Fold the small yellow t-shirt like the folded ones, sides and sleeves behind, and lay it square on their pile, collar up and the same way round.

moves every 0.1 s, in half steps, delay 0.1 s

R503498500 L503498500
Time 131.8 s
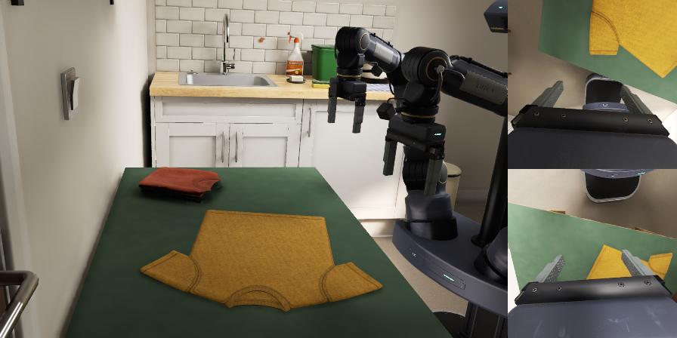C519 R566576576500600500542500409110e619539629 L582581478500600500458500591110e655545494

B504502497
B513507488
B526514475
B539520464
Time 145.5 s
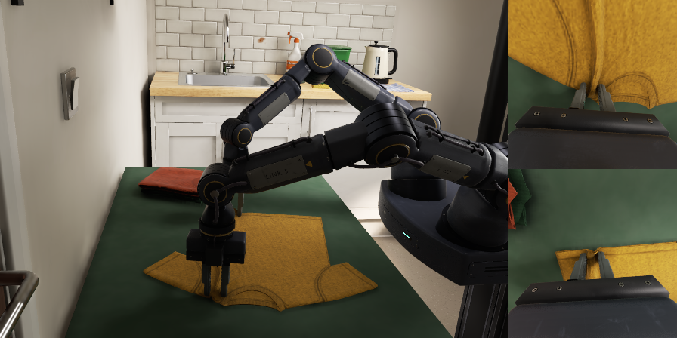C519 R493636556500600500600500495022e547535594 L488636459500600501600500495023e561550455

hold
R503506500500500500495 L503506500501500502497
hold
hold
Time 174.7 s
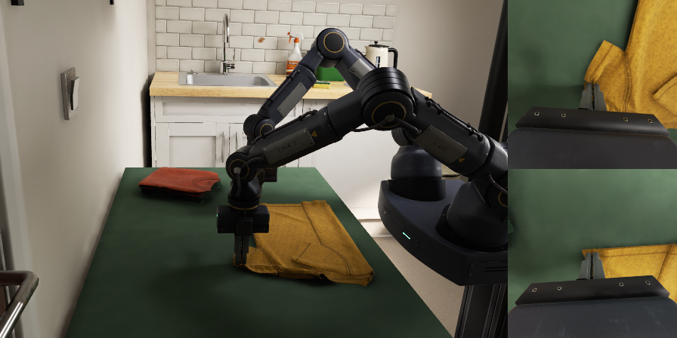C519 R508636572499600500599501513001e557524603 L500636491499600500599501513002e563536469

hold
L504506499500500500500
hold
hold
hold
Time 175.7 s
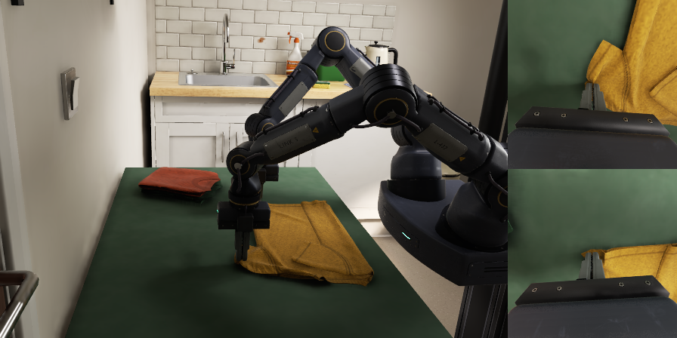C519 R509636572499600500599501513001e558523603 L500633490499600500599501513002e565534468

R506482501500498503500 L513454501500500503500
R507484500499500506500 L517456500499500506500
R508486501499500506500 L523456501499500506500
R511486502500500507500 L527458500499500506500
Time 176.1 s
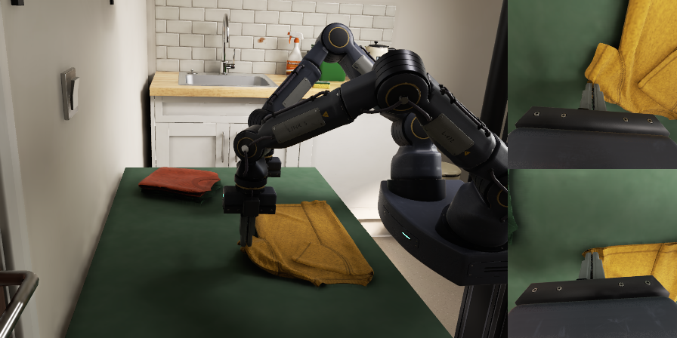C519 R510632572497600499599503513001e560520604 L503624491496600500599504513002e570527468

R511488502500500507500 L531460503499500506500
R513488501500500507500 L533464501499502506500
R513490501499500506500 L533470501499500506500
R511492502499500506500 L531474503499500506500
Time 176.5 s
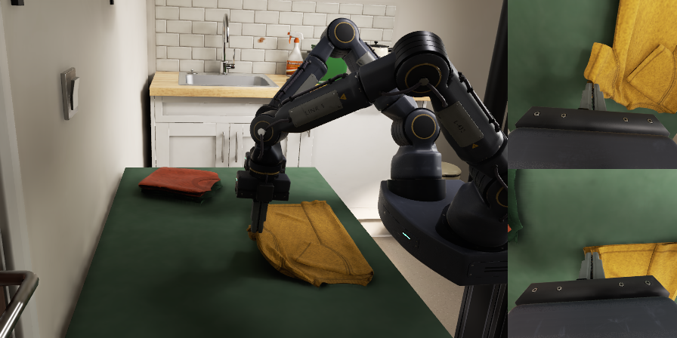C519 R512630572492600499599508513001e564517604 L508616491492600499599508513002e577519466

R511492502499500506500 L532478504499500506500
R510494500499500506500 L531482503501500504500
R510494500 L527486500501500504500
R506498501500500503500 L517492500
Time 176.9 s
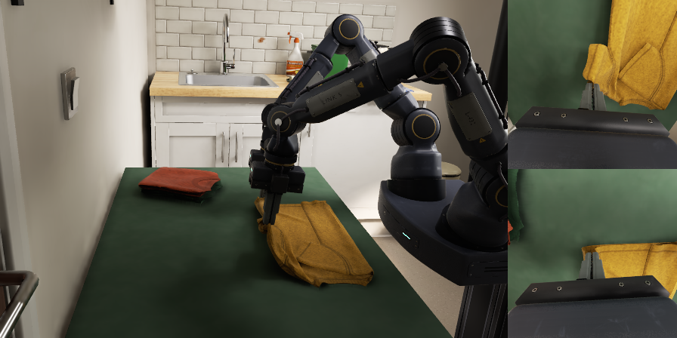C519 R514628572488599498598512513001e567514605 L515611492488599498598512513002e584513466

hold
hold
hold
hold
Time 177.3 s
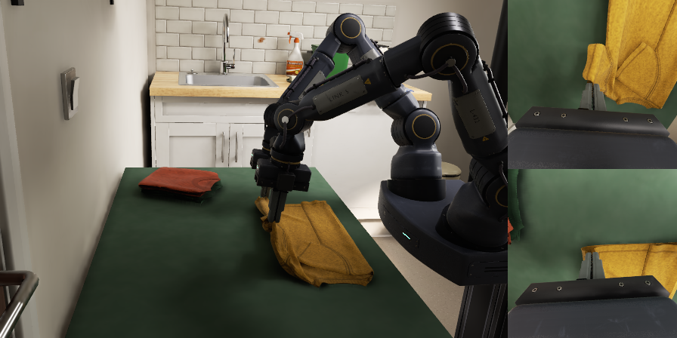C519 R514628573487599498598513513001e567514605 L517610492487599499598513513002e586512465

R503498500
hold
R506496501 L507496500
R510490500500500503500 L518490502500500503500
R516486501499500506500 L529484504499500506500
R518484502500500507500 L535484505499500506500
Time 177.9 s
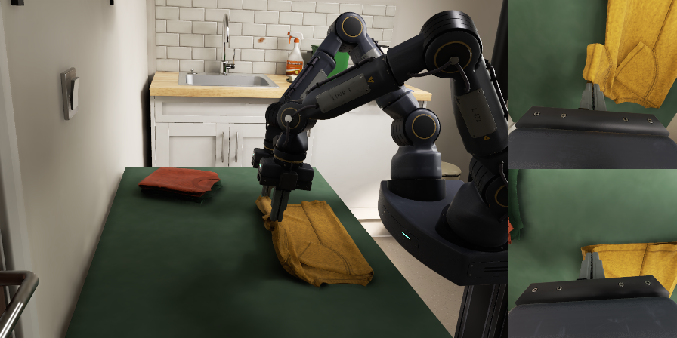C519 R516627573486599498598514513001e568513605 L519609492486599498598514513002e587511465

R520486501500500507500 L535486505499500506500
R520486501500500507500 L539490504
R520488503499500508500 L542492505499500506500
R521492505499500508500 L542496505499500506500
